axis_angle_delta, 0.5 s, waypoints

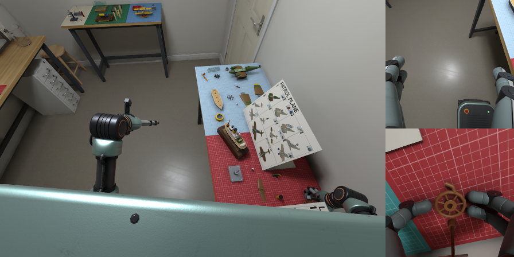R 231 -571 0, 0 0 -100, 100 -8 0, 47, tips 0 -33 130, 12 31 130, -12 31 130. L 460 260 318, 61 6 -79, -2 -100 -9, 126, tips 0 75 145, 12 -74 147, -12 -74 147. Base. Camera 118 4 863, 51 4 -86, 8 -100 0

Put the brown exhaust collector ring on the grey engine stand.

right position: 0.1 0.0 0.0; gripper: 3.4; thumb: 0.0 0.7 0.0; index: 0.0 -0.7 0.0; middle: 0.0 -0.7 0.0
left position: 0.0 0.0 0.0; rotation: 0.52 -0.85 0.02 0.1
base: 0.0 0.0 0.0
